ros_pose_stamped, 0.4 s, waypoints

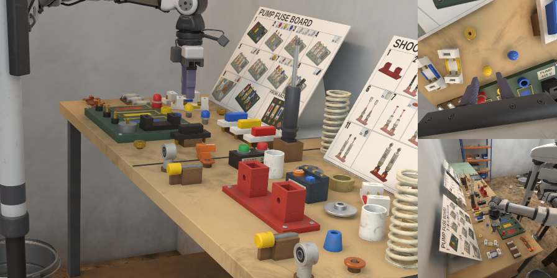R 654 -215 836, 0 -1 -100, -69 -73 1, 38. Base. Camera -802 -1134 1208, 83 48 -28, 52 -85 6
pose: {position: {x: 0.6543, y: -0.2149, z: 0.8361}, orientation: {x: 0.929, y: -0.369, z: 0.003, w: 0.005}}
gripper: {position: 0.0384}
base: {forward: 0.0000, left: 0.0000, turn_left: 0.000}

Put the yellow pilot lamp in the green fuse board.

pose: {position: {x: 0.6562, y: -0.2185, z: 0.8295}, orientation: {x: 0.929, y: -0.370, z: 0.004, w: 0.004}}
